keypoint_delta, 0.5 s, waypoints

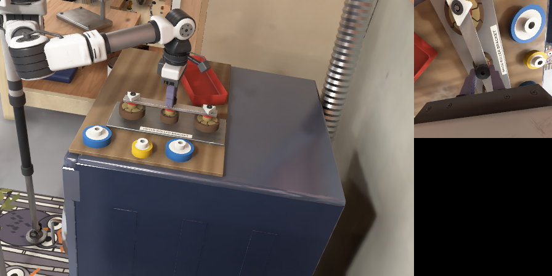R -4 672 1082, 0 100 0, -18 0 -98, 29. Base. Camera 773, 9 59 80, 99 -15 0

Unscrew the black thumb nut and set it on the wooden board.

R501500501474500461526500537 B500500500
